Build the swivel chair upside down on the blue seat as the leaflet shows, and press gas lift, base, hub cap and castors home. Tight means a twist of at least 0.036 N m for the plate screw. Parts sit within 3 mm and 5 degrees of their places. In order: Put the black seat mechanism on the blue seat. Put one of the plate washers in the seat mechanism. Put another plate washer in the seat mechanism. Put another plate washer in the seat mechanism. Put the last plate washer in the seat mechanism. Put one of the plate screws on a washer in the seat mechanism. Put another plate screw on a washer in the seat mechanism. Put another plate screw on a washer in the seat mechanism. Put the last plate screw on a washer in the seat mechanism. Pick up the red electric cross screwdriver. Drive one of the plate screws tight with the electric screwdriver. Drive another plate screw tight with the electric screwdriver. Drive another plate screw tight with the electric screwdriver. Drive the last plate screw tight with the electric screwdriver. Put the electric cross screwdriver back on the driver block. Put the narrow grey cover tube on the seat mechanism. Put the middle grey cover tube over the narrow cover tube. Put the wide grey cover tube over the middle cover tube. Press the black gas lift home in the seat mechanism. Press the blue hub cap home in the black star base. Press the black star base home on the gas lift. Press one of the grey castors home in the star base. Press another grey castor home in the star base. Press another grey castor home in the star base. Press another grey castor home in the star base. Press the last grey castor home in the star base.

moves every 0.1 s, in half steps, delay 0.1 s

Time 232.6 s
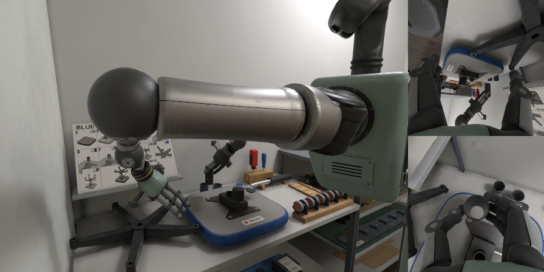C509 R507587518446572544563500578038t500473644i523523646m500528647r477525646e605497516 L465584422532584544420500560126t500576645i523426647m500426647r477426647e474500325

R580496436499506498500
R570508444499506498500
R551514458500506500500
R532518473
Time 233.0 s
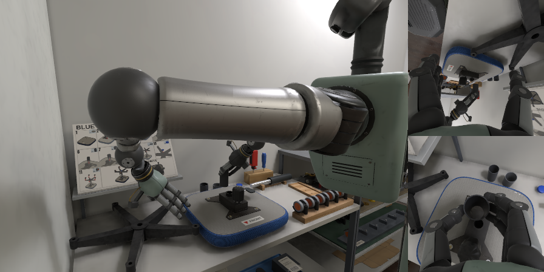C509 R524585504448572546566500575038t500473644i523523646m500528647r477525646e607494516 L465584422532584544420500560126t500576645i523426647m500426647r477426647e474500325

R515514488
R507510496
hold
hold
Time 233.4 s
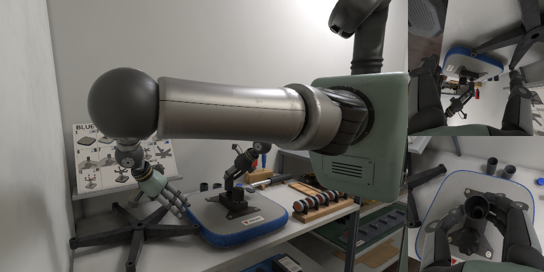C509 R528589500448572547567500574038t500473644i523523646m500528647r477525646e605495516 L465584422532584544420500560126t500576645i523426647m500426647r477426647e474500326

hold
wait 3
R502500499
hold
hold
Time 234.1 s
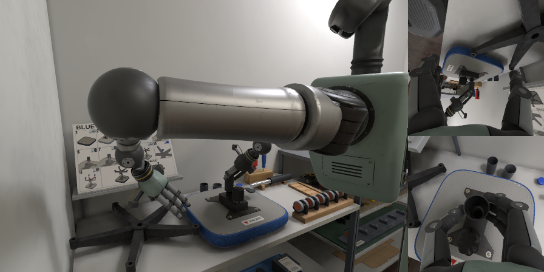C509 R528589500448572547567500574038t500473644i523523646m500528647r477525646e605496516 L465584422532584544420500560126t500576645i523426647m500426647r477426647e474500325

R502498499
hold
R502502499499500498500
R504506499498500494500
R504506499500500494500
R502504499
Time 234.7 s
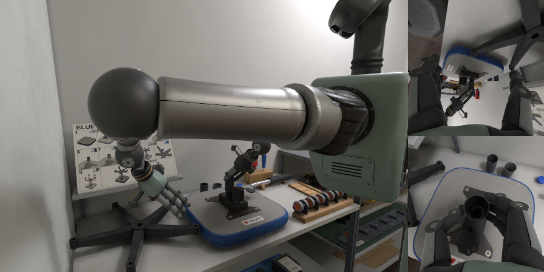C509 R528590500451573547567498574038t500473644i523523646m500528647r477525646e604496516 L465584422532584544420500560126t500576645i523426647m500426647r477426647e474500325

R502506499
R504506501
R504506501
R502508499
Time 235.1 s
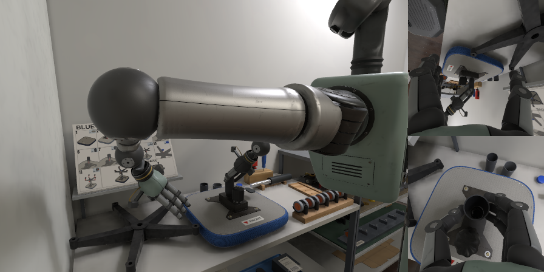C509 R529592501451573547567497574038t500473644i523523646m500528647r477525646e603497515 L465584422532584544420500560126t500576645i523426647m500426647r477426647e474500325

R501506498
R504504499
hold
hold
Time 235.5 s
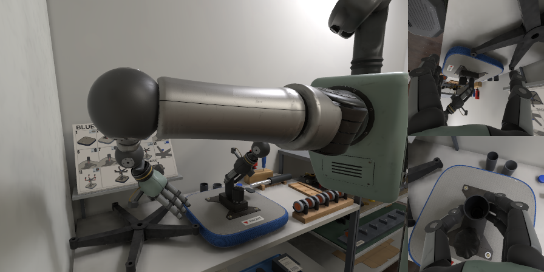C509 R529593500451573547567497574038t500473644i523523646m500528647r477525646e603498515 L465584422532584544420500560126t500576645i523426647m500426647r477426647e474500325

R502498499
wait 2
R502500499
R502504499
R502510499
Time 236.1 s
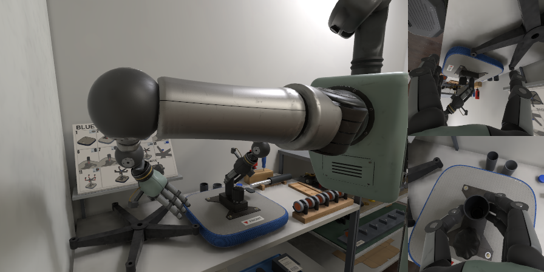C509 R528593500451573547567497574038t500473644i523523646m500528647r477525646e603498515 L465584422532584544420500560126t500576645i523426647m500426647r477426647e474500325

R502512499
R502510499
R502508499
Rt500507499i500497499
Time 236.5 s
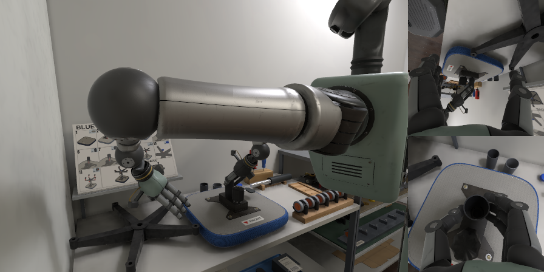C509 R528596500451573547567497574038t500473644i523523646m500528647r477525646e602500515 L465584422532584544420500560126t500576645i523426647m500426647r477426647e474500325

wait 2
Rt500503500i500499500m500496500r500498500
Rt500500499i500501500m500500501r500500501
Rt500499500m500501500r500501500
Ri500501500
Rt500499500i500501500m500501499r500501499
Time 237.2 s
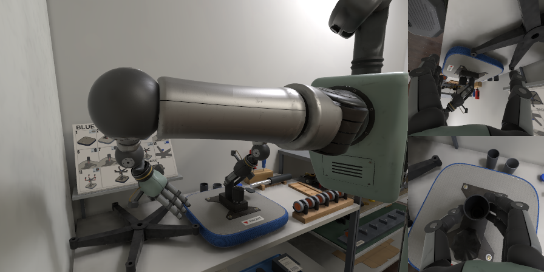C509 R528596500451573547567497574040t500472645i523523646m500530647r477525647e602500515 L465584422532584544420500560126t500576645i523426647m500426647r477426647e474500326

Rt500499500i500502500m500501500r500502500
Rt500495500i500506500m500505500r500505500
Rt500491500i500511500m500508500r500509500
Rt500488500i500513501m500510500r500512500
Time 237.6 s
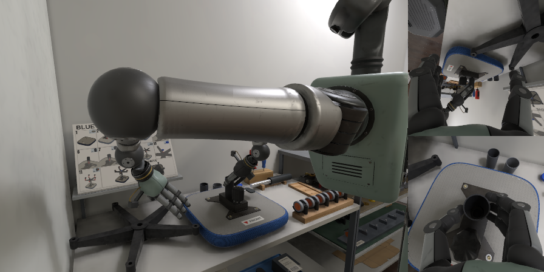C509 R528596500451573547567497574045t500469645i523527646m500532647r477529646e602500515 L465584422532584544420500560126t500576645i523426647m500426647r477426647e474500325

Rt500489500i500512501m500509500r500512500
hold
Ri500505500m500502500
hold
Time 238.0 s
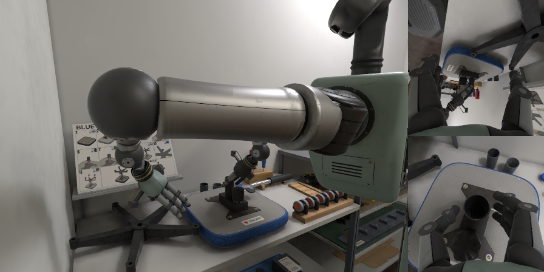C509 R528596500451573547567497574066t500458645i523540647m500542647r477541646e602500515 L465584422532584544420500560126t500576645i523426647m500426647r477426647e474500325

hold
R502496499
R502492499
R502484499
R504476499
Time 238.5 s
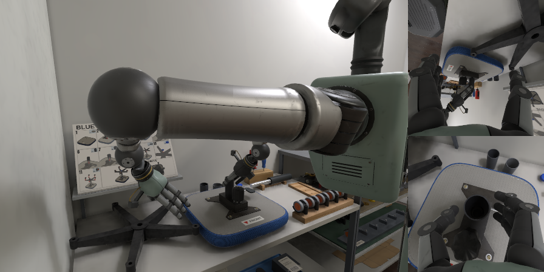C509 R528595500451573547567497574067t500457645i523542647m500542647r477542646e602500515 L465584422532584544420500560126t500576645i523426647m500426647r477426647e474500325

R501468502
R496464509498502499500
R490468523498504499500
R478476543498508499500
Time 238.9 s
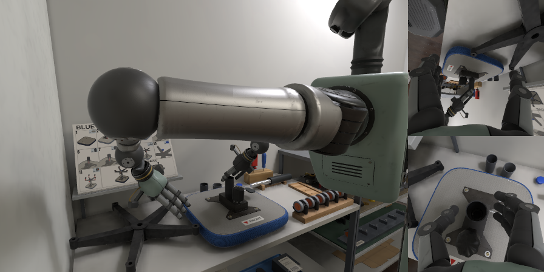C509 R527589502452574547568498573067t500457645i523542647m500542647r477542646e604496515 L465584422532584544420500560126t500576645i523426647m500426647r477426647e474500325

R465488563496512499500e507496502
R455502582496514499500e502504501
R451518589495514497500e487516497
R450532592493516498500
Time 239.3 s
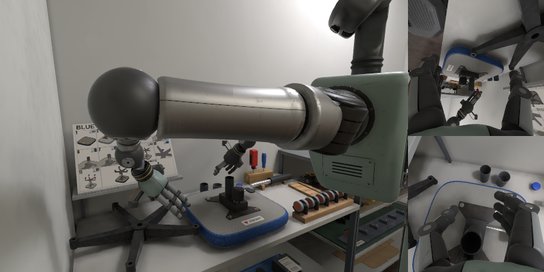C509 R519588517457576549574499567067t500457645i523542647m500542647r477542646e605494516 L465584422532584544420500560126t500576645i523426647m500426647r477426647e474500326

R453540589494516500500
R454548584496516499500
R457556580498516499500
R458564577498516499500 L502498499
